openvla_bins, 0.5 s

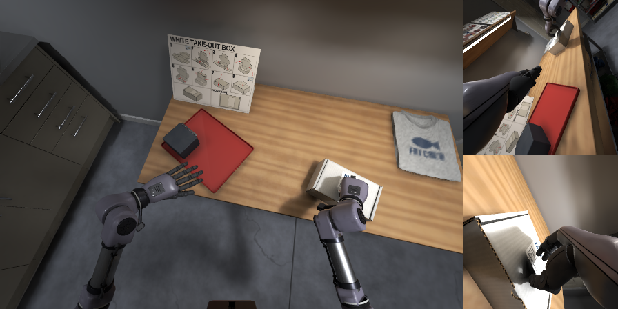R 458 143 702, 52 30 80, 27 -95 18, 38, tips 16 19 124, 23 73 126, 5 71 125, -12 41 62, -27 38 58. L -198 112 669, 14 -8 99, -91 39 16, 29, tips 56 -104 74, 30 -143 97, 5 -153 102, -20 -144 97, -44 -122 85. Base. Head 0 69. Camera 808, 0 -36 -93

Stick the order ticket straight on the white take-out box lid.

128 131 139 95 110 134 231 128 112 126 129 142 128 128 141 128 128 128 129 128 128 129 128 128 128 128 128 128 77 128 128 128 128 128 128 128 128 128 128 128 128 128 128 128 128 128 128 128 128
